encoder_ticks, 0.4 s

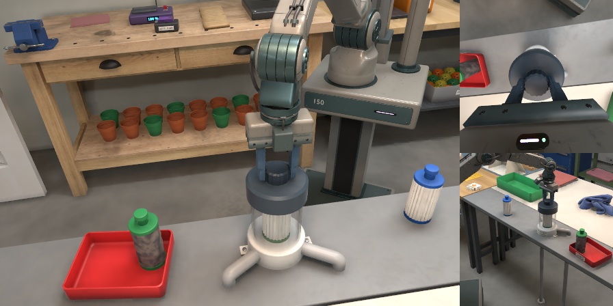R joints 8 47 17 65 -14 69 -24, 700 0 213, 0 -2 -100, -54 84 -1, 47. Torso joints 496. Camera 1222 202 650, -71 -41 -57, -46 89 -6
2143,2588,2237,2790,1887,2837,1770,47,496

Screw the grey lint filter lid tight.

2128,2587,2209,2786,1909,2839,1883,37,496
